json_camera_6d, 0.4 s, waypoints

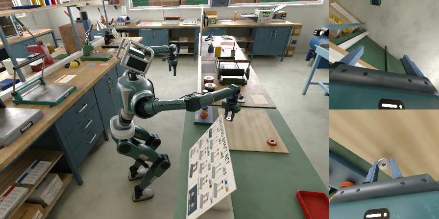R 426 58 1275, 4 84 54, 71 36 -61, 32. L 70 -333 1714, 4 84 54, -31 -50 81, 110. Base. Camera 807, -4 -84 -54
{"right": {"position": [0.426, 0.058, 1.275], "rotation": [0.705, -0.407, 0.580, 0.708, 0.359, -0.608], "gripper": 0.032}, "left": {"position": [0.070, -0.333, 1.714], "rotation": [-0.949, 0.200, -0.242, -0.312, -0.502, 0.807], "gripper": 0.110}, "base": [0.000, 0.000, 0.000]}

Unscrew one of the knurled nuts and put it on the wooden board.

{"right": {"position": [0.431, 0.083, 1.285], "rotation": [0.839, -0.323, 0.438, 0.542, 0.435, -0.719], "gripper": 0.022}, "left": {"position": [0.069, -0.333, 1.714], "rotation": [-0.949, 0.200, -0.242, -0.312, -0.502, 0.807], "gripper": 0.110}, "base": [0.000, 0.000, 0.000]}
